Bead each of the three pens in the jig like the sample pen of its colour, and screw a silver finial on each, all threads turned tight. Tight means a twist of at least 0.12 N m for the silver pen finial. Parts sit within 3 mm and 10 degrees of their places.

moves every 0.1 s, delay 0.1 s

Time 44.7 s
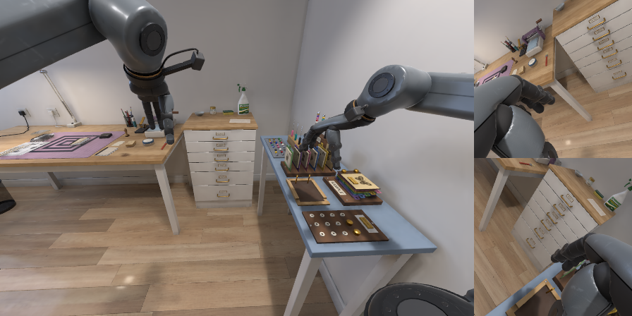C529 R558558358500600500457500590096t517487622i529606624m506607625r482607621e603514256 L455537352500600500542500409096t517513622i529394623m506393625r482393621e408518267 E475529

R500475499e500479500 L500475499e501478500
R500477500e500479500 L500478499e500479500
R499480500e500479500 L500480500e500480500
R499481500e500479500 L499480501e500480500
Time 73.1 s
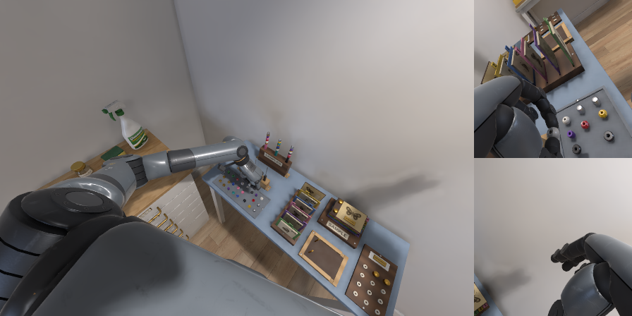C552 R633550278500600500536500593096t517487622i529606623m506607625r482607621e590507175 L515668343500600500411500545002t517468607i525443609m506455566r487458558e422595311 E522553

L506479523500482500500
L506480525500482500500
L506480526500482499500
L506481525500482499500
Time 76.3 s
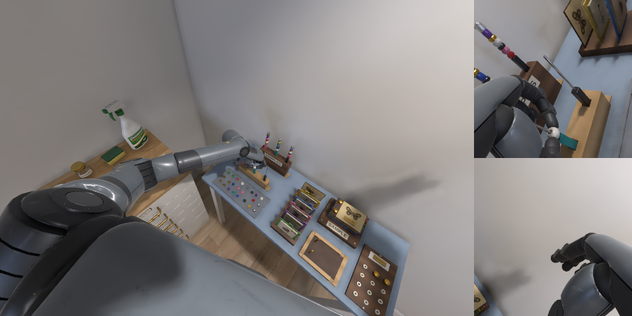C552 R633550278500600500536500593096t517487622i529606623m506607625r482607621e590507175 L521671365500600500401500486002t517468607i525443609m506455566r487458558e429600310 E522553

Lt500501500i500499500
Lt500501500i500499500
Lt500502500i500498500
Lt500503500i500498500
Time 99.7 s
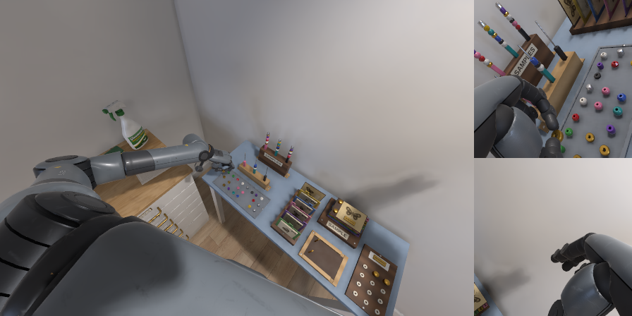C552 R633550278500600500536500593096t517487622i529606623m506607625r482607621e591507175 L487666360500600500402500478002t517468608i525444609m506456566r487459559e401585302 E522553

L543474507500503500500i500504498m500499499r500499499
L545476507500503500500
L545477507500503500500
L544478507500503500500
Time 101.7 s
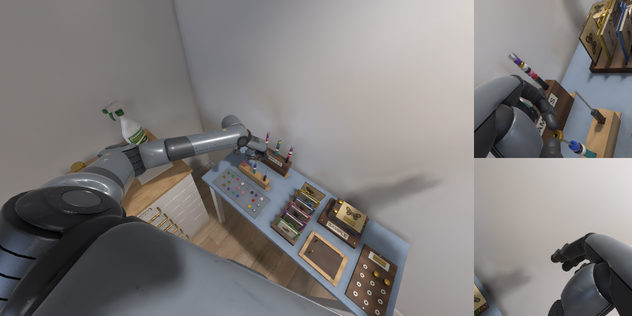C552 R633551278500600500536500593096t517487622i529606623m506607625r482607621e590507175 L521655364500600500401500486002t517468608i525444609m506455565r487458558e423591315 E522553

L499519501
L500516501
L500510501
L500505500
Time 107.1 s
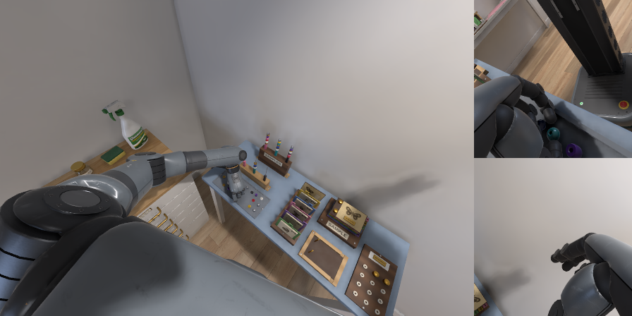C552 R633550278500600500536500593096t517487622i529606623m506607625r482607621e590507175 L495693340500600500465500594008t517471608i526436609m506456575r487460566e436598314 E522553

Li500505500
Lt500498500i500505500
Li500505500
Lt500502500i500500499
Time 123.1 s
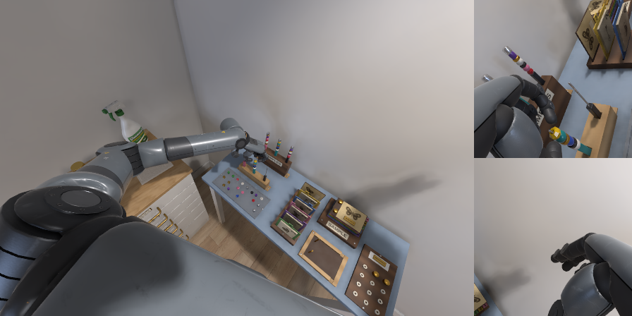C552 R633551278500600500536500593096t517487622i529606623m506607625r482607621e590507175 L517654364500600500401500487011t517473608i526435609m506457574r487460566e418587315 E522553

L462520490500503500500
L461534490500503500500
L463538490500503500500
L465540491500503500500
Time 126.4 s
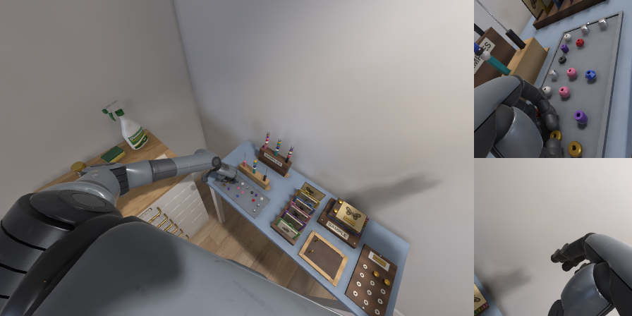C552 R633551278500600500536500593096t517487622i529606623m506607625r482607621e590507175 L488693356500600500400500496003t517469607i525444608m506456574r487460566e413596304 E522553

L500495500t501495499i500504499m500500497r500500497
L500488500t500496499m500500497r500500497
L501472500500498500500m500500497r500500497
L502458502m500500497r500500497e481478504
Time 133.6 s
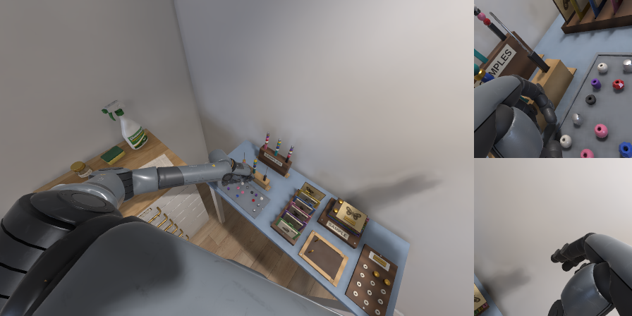C552 R633550278500600500536500593096t517487622i529606623m506607625r482607621e590507175 L506686354500600500404500471010t517472607i526435608m506456575r487460567e416600302 E522553

hold
hold
hold
hold
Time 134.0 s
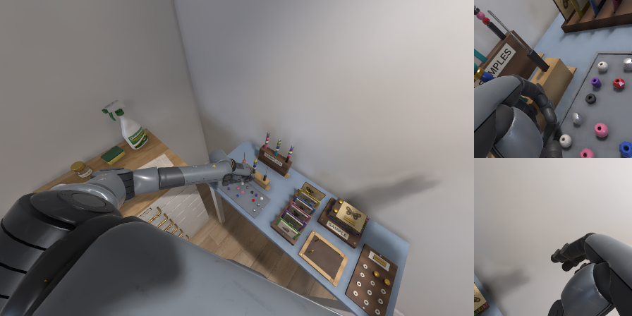C552 R633550278500600500536500593096t517487622i529606623m506607625r482607621e591507175 L506686354500600500404500471010t517472607i526435608m506456575r487460567e417600303 E522553

L500499501
L500499500
hold
hold
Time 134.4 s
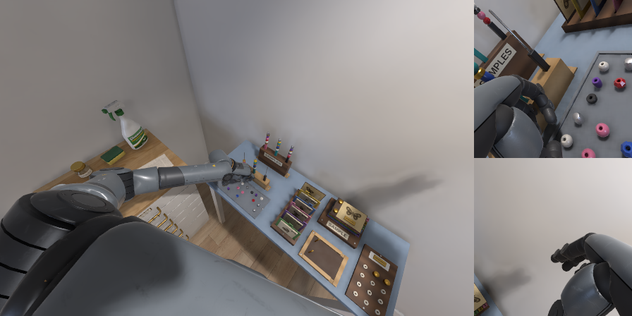C552 R633550278500600500536500593096t517487622i529606623m506607625r482607621e590507175 L506686354500600500404500471010t517472607i526435608m506456575r487460567e416600302 E522553

hold
L499506499
L498512499
L498515499
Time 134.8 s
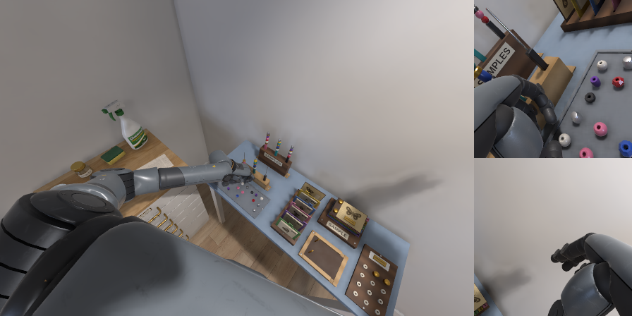C552 R633550278500600500536500593096t517487622i529606623m506607625r482607621e590507175 L506688354500600500404500471010t517472607i526435608m506456575r487460567e417601302 E522553

L499514500
L500511500
L500508500
hold
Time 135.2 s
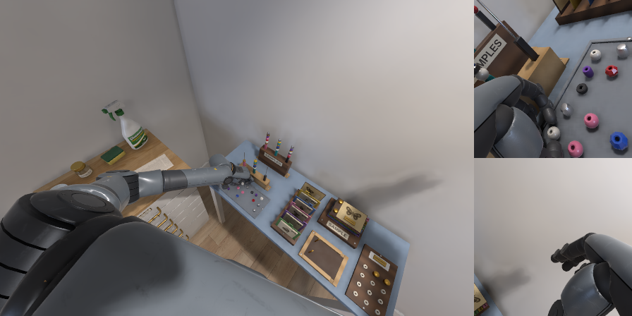C552 R633550278500600500536500593096t517487622i529606623m506607625r482607621e590507175 L505693354500600500404500471010t517472607i526435608m506456575r487460567e419602302 E522553

hold
Lt500498501i500502501
Lt500495501i500504501
Lt500496500i500504500
Lt500497500i500505500
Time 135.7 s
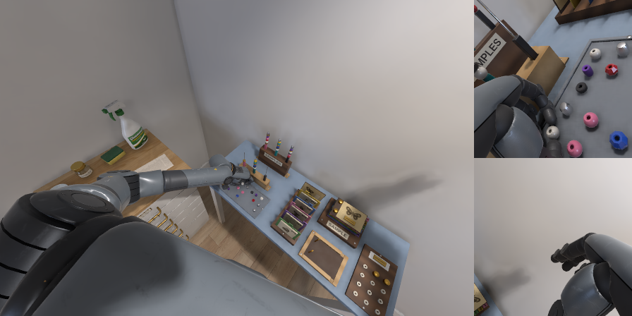C552 R633550278500600500536500593096t517487622i529606623m506607625r482607621e590507175 L506693354500600500404500471006t517469608i525437609m506456575r487460567e419602302 E522553

Li500505500
Lt500499500i500505500
Lt500502499i500501499
Lt501499498i500502498m500500498r500500498
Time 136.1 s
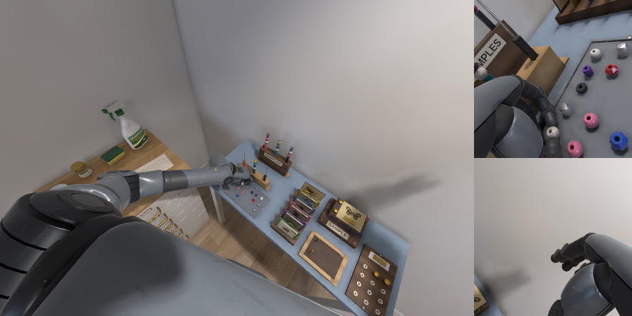C552 R633550278500600500536500593096t517487622i529606623m506607625r482607621e590507175 L506693354500600500404500471003t517468608i525442609m506456575r487460567e419602302 E522553

L499501500m500500497r500500497
L500496500t501496499i500503499m500500497r500500497
L500488500500501500500t500497500m500500497r500500497
L500472500500502500500t500497500m500500497r500500497
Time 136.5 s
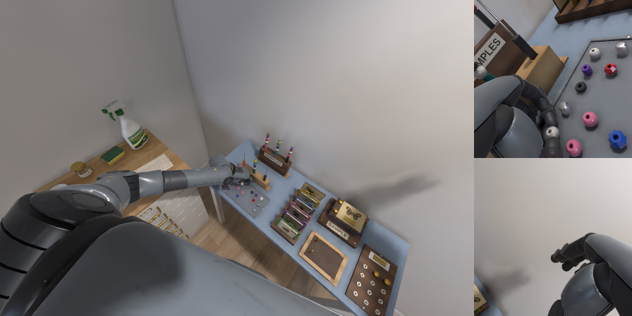C552 R633550278500600500536500593096t517487622i529606623m506607625r482607621e590507175 L505692354500600500404500472003t518468607i525442608m506456572r487460564e418601302 E522553

L500457500500503500500t500497499i500503499m500500497r500500497
L500450500500504500500m500500497r500500497
L501449502500504500500t501496499m500500497r500499498
L501451508499504500500
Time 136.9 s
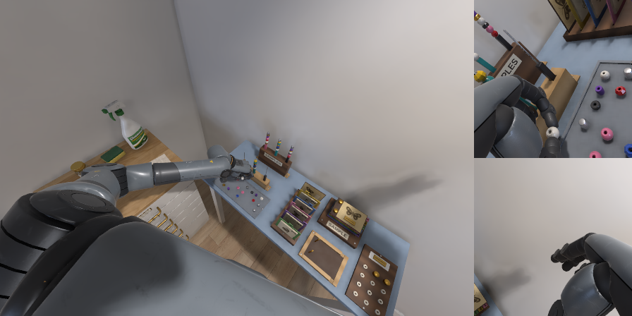C552 R633550278500600500536500593096t517487622i529606623m506607625r482607621e590507175 L505674354500600501403500476002t517468607i525442609m506456568r487460560e411593305 E522553

L502453517499504500500i500504499m500499498r500499499
L503460527499504500500
L504467536500504500500
L505474542500504500500
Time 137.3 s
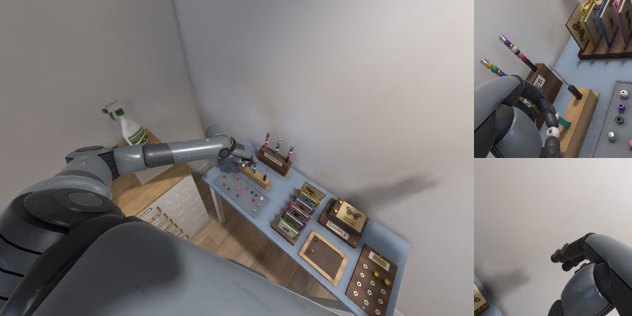C552 R633550278500600500536500593096t517487622i529606623m506607625r482607621e590507175 L506655363500600500402500482002t517467607i525443609m506455566r487459559e412584313 E522553

L505480541499503500500
L503489526499502500500
L501496509
L499500500501500500500
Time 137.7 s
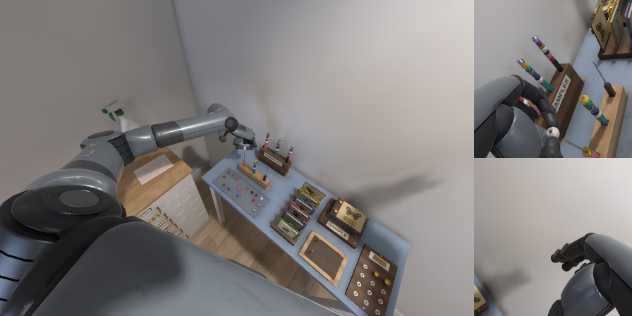C552 R633550278500600500536500593096t517487622i529606623m506607625r482607621e590507175 L508648376500600499401500486002t517467607i525443609m506455566r487459558e418582318 E522553

hold
hold
hold
hold
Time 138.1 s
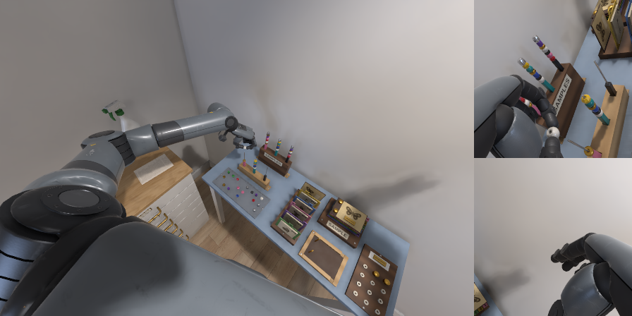C552 R633550278500600500536500593096t517487622i529606623m506607625r482607621e591507175 L508648377500600500401500486002t517467607i525443609m506455566r487459558e418582318 E522553

L500501501
hold
hold
hold
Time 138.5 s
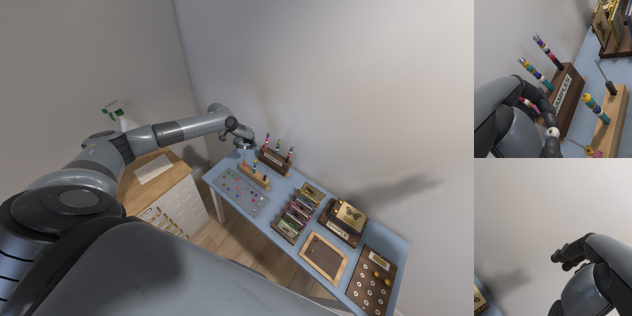C552 R633550278500600500536500593096t517487622i529606623m506607625r482607621e590507175 L508648377500600500401500486002t517467607i525443609m506455566r487459558e418582318 E522553

L500500500
hold
L499504498
L496510493
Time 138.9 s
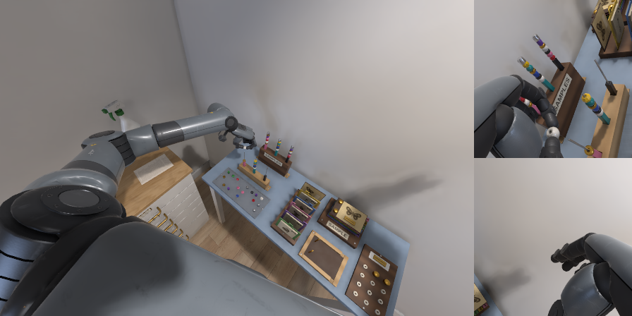C552 R633550278500600500536500593096t517487622i529606623m506607625r482607621e590507175 L508649376500600500401500486002t517467607i525443609m506455566r487459558e418582318 E522553

L496511493
L499508498
L502506502
L503506503
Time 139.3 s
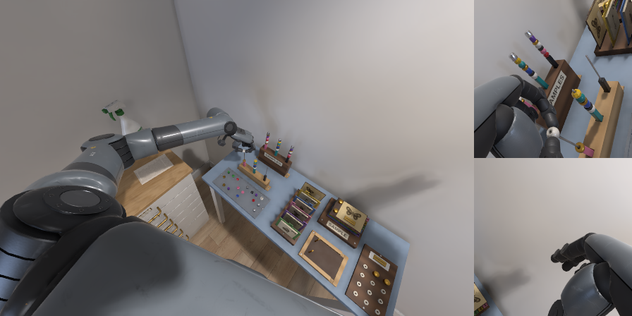C552 R633550278500600500536500593096t517487622i529606623m506607625r482607621e591507175 L507653375500600500401500486002t517467607i525443609m506455566r487459558e418584317 E522553

L503506502e505499503
L501507501
L500512500
L501520499
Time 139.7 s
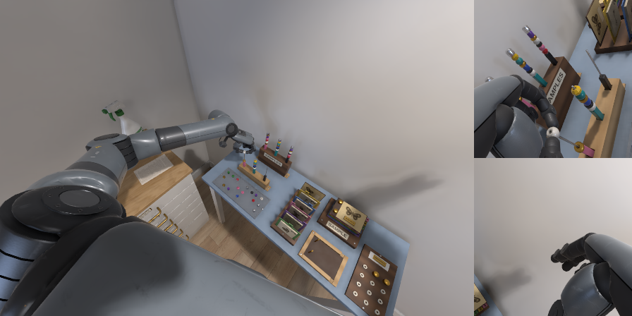C552 R633551278500600500536500593096t517487622i529606623m506607625r482607621e590507175 L508657376500600500401500486002t517467607i525443609m506455566r487459558e420585317 E522553

L501525499
L501527500
L500523500
L500515500
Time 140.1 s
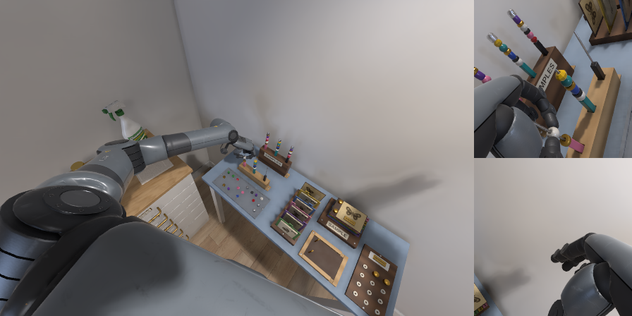C552 R633551278500600500536500593096t517487622i529606623m506607625r482607621e590507175 L508668375500600500401500486002t517467607i525443609m506455566r487459558e424590316 E522553

L500507500
L499503500
hold
hold
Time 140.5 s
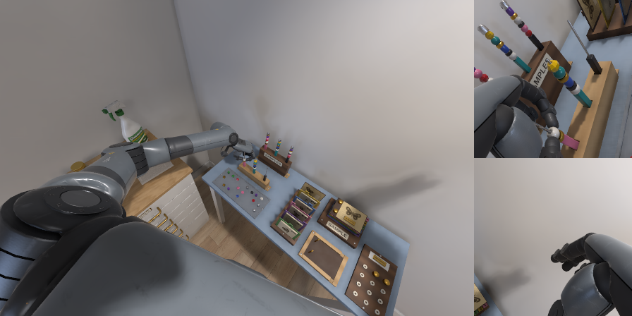C552 R633550278500600500536500593096t517487622i529606623m506607625r482607621e590507175 L508670376500600500401500486002t517467607i525443609m506455566r487459558e425590316 E522553

hold
hold
Li500504497m500500499r500499499
L500499499
hold
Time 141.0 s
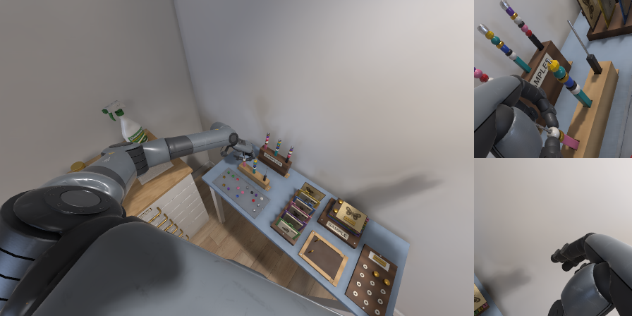C552 R633550278500600500536500593096t517487622i529606623m506607625r482607621e590507175 L508670375500600500401500486002t517467607i525443609m506455565r487458558e425590316 E522553

hold
L500499500
hold
Lt500498500i500503499
L500500500t500499500i500501500
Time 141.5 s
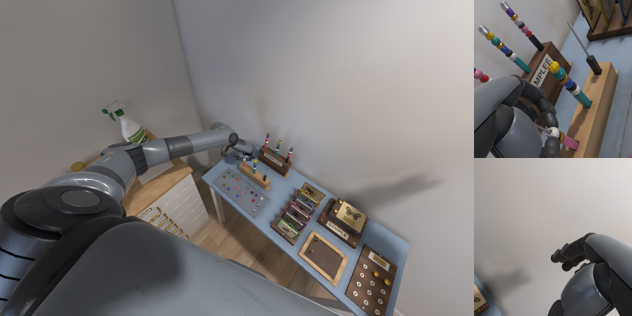C552 R633551278500600500536500593096t517487622i529606623m506607625r482607621e590507175 L508669375500600500401500486002t517468607i525443608m506455565r487458558e424590316 E522553

Lt500501500i500499500
hold
Lt500502499i500498499
Lt500502500i500497500
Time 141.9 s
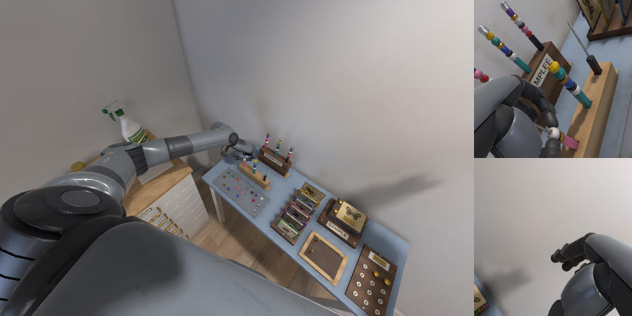C552 R633550278500600500536500593096t517487622i529606623m506607625r482607621e590507175 L508669375500600500401500486004t517469608i525441609m506455565r487458558e424590316 E522553

Lt501505500i501494500m500500502r500501501
Lt501503500m500501505r500501505
Lm500501507r500502506
Lm500500506r500501506
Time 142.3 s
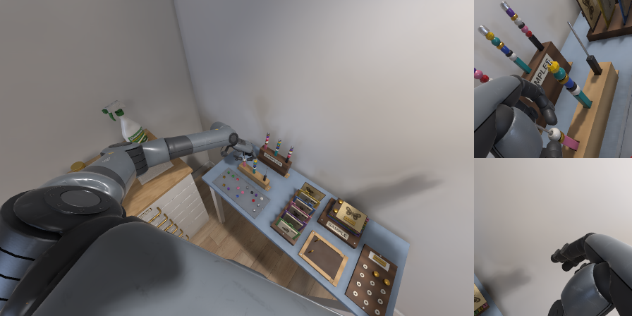C552 R633550278500600500536500593096t517487622i529606623m506607625r482607621e590507175 L508669375500600500401500486011t518473607i526436609m506456568r487459561e425590316 E522553

L500497500m500500504r500500504
L499480499500498500500m500500503r500500503
L498462497500496500500
L493457489500496500500
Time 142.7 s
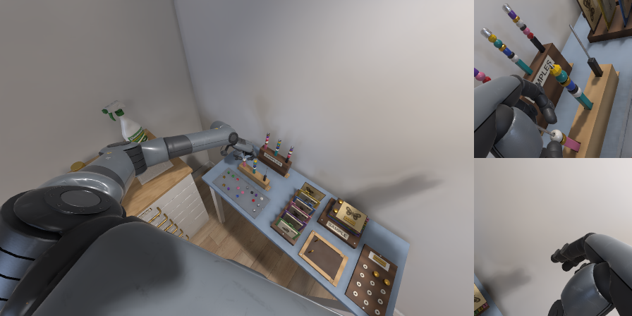C552 R633551278500600500536500593096t517487622i529606623m506607625r482607621e590507175 L508664375500600500401500484011t518473607i526435609m506456574r487460566e420587316 E522553

L488464479500496500500
L483486471499495500500
L482509468499495500500
L486530476499496500500
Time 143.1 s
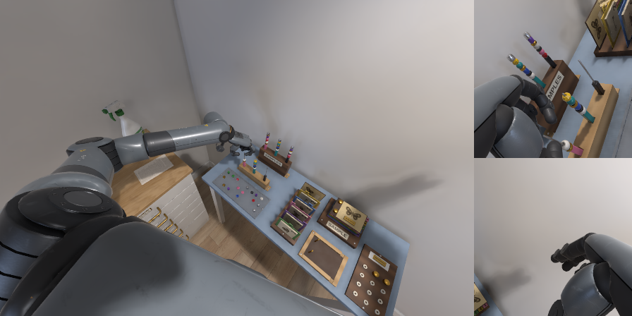C552 R633550278500600500536500593096t517487622i529606623m506607625r482607621e590507175 L502653366500600500403500477011t518473607i526435609m506456575r487460567e408583310 E522553

L493543488500496500500
L498548495500496500500
L499549499500496500500
L499549500500496500500
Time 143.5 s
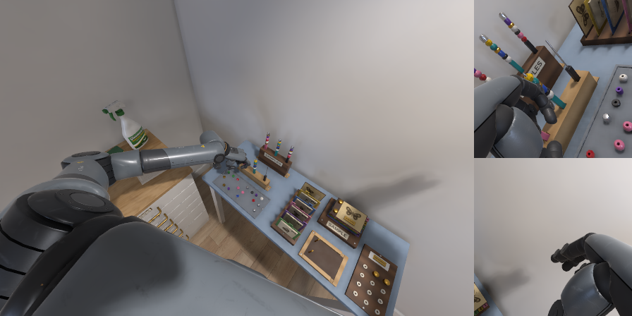C552 R633550278500600500536500593096t517487622i529606623m506607625r482607621e590507175 L500671360500600500404500471011t518473607i526435609m506456575r487460567e410592305 E522553

L500544500500496500500
L500527499
L499509499501499500500
L499501500
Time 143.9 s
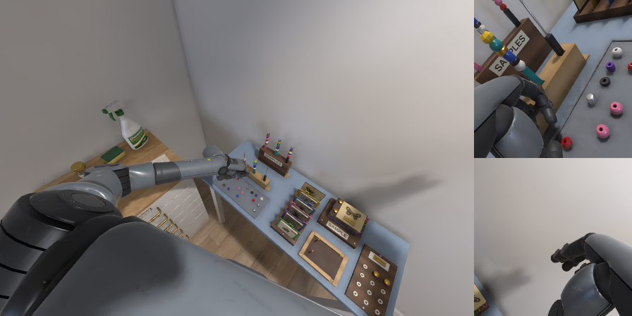C552 R633550278500600500536500593096t517487622i529606623m506607625r482607621e590507175 L499686360500600499406500467011t518473607i526435609m506456575r487460567e415598303 E522553

L500500500
L500500500
L499505500
L497511499
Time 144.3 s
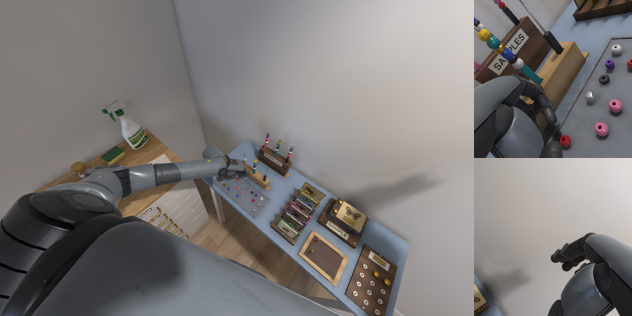C552 R633550278500600500536500593096t517487622i529606623m506607625r482607621e590507175 L499686360500600500406500467011t518473607i526435609m506456575r487460567e415598303 E522553

L498515499
L499515499
L499511500
L500507500
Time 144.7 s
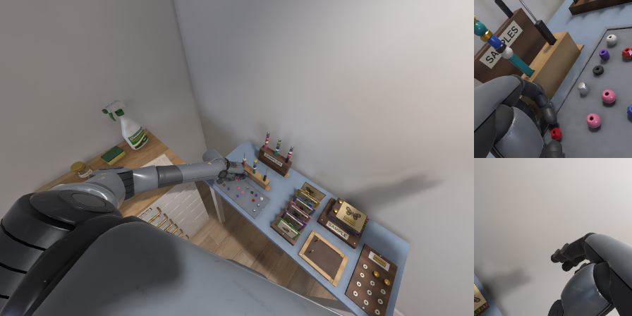C552 R633550278500600500536500593096t517487622i529606623m506607625r482607621e590507175 L499692360500600500406500467011t518473607i526435609m506456575r487460567e417600303 E522553

L500503500
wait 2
Li500499501
hold
L499501500
hold
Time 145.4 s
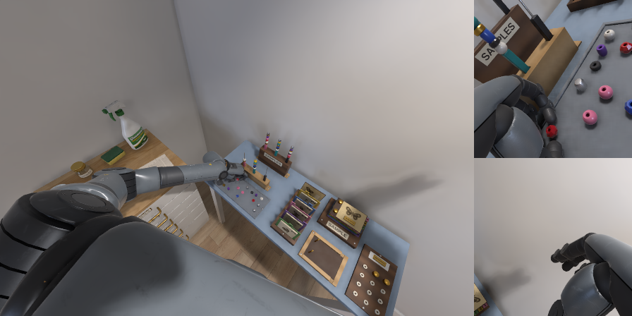C552 R633550278500600500536500593096t517487622i529606623m506607625r482607621e590507175 L498694360500600500406500467011t518473607i526435609m506456575r487460567e417600303 E522553

hold
Lt500495500i500505500
hold
Li500505500
L499502500i500505500
Li500505500
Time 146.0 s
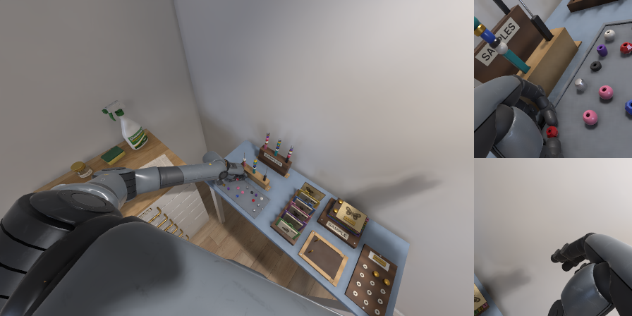C552 R633551278500600500536500593096t517487622i529606623m506607625r482607621e590507175 L498694360500600500406500467004t518468607i525439609m506456575r487460567e417600303 E522553

Lt500503500i500501500
Lt500501499i500501499m500500499r500500499
Lt500498499i500502499m500500497r500500497
L499499499t500498499
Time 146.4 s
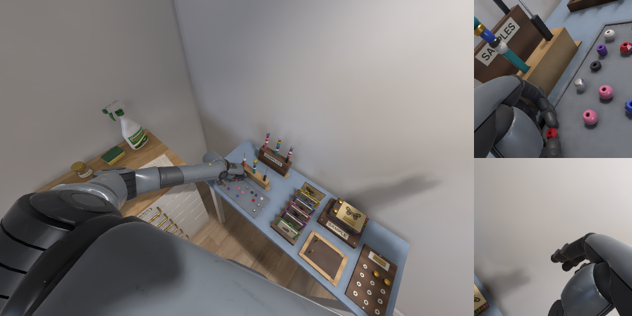C552 R633551278500600500536500593096t517487622i529606623m506607625r482607621e590507175 L498694360500600500406500467004t518470607i525442608m506456574r487460566e417600303 E522553

L498494498t500497500i500503499m500500497r500500497
L497481497500502500500t501497500i500504499m500500497r500500497e487488503
L495464494500504500500m500500497r500500497
L495453495500505500500t501496499m500500497r500500497
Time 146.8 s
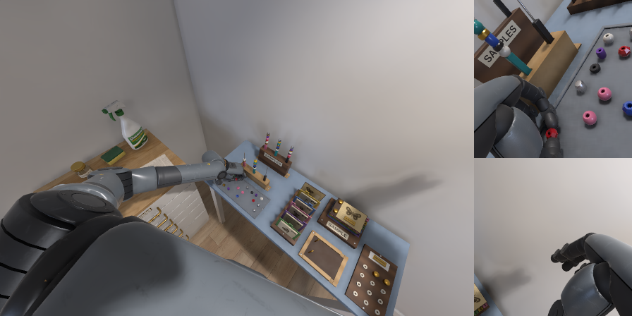C552 R633550278500600500536500593096t517487622i529606623m506607625r482607621e590507175 L497688359500600500405500469003t517469607i525443608m506456570r487460562e412596303 E522553

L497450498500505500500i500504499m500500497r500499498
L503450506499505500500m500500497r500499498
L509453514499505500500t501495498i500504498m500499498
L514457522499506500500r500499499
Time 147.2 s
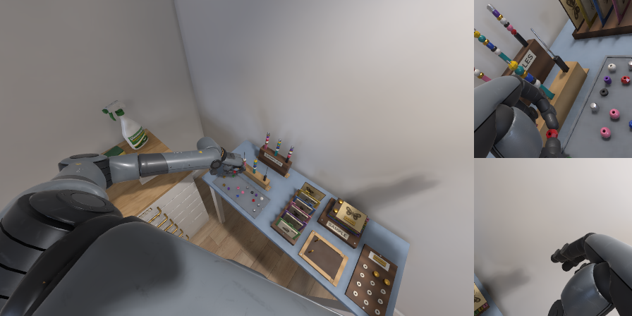C552 R633550278500600500536500593096t517487622i529606623m506607625r482607621e591507175 L497667360500600500403500475002t517468608i525444609m506456566r487459559e407585308 E522553

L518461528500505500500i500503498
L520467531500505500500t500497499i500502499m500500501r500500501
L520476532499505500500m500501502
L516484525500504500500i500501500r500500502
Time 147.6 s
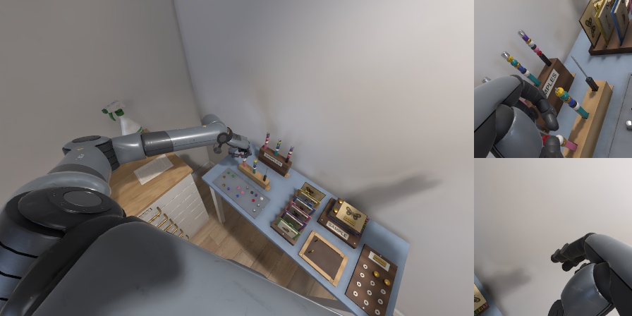C552 R633550278500600500536500593096t517487622i529606623m506607625r482607621e590507175 L505651372500600500401500483000t518465606i525446608m506455566r487458559e415581317 E522553

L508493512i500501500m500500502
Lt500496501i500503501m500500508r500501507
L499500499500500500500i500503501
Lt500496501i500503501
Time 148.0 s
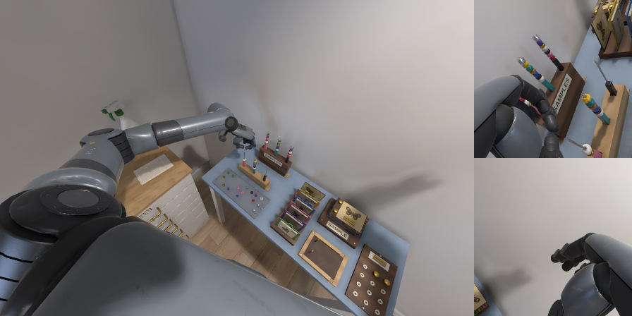C552 R633550278500600500536500593096t517487622i529606623m506607625r482607621e590507175 L508648376500600500401500486000t517463607i524448609m506456572r487459564e418581318 E522553

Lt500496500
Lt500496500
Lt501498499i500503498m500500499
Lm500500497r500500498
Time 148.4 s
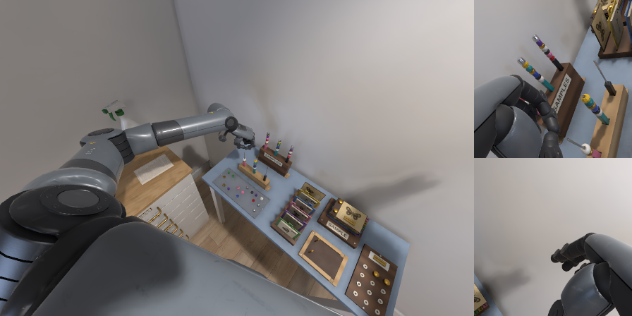C552 R633550278500600500536500593096t517487622i529606623m506607625r482607621e590507175 L508649376500600500401500486000t517460608i524449610m506456575r487459566e418581318 E522553

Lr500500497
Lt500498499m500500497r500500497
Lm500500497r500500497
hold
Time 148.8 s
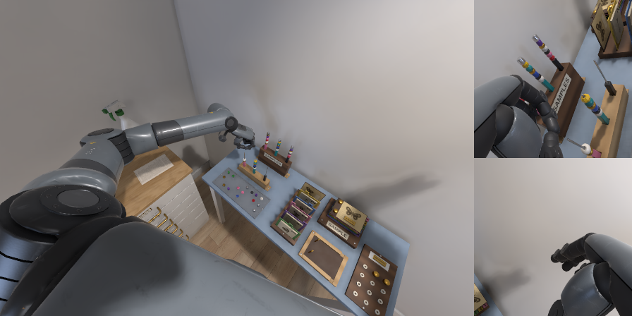C552 R633550278500600500536500593096t517487622i529606623m506607625r482607621e590507175 L508648376500600500401500486000t517461608i524450609m506456571r487459563e418581318 E522553

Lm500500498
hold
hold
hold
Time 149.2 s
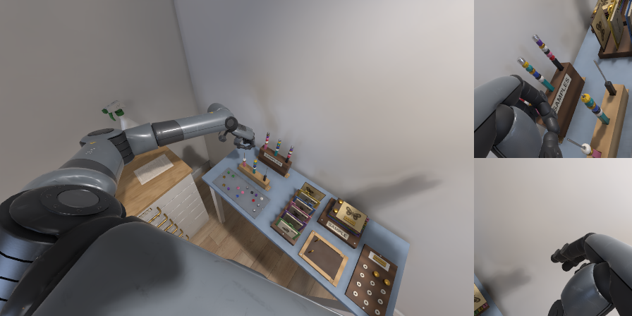C552 R633550278500600500536500593096t517487622i529606623m506607625r482607621e590507175 L508649376500600500401500486000t517461607i524450609m506456569r487459562e418581318 E522553

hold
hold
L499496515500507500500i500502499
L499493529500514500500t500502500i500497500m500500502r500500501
